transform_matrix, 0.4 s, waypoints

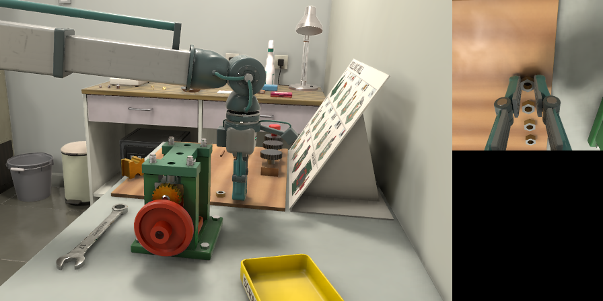R 857 217 24, 0 0 -100, -1 -100 0, 16. Base. Camera 931 -569 336, -13 95 -28, 99 14 3
matrix: 1.000 -0.006 -0.003 0.857 -0.006 -1.000 0.003 0.217 -0.003 -0.003 -1.000 0.024; gripper: 0.016
base: 0.000 0.000 0.000

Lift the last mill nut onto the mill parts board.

matrix: 1.000 -0.001 -0.001 0.857 -0.001 -1.000 -0.005 0.217 -0.001 0.005 -1.000 0.022; gripper: 0.027
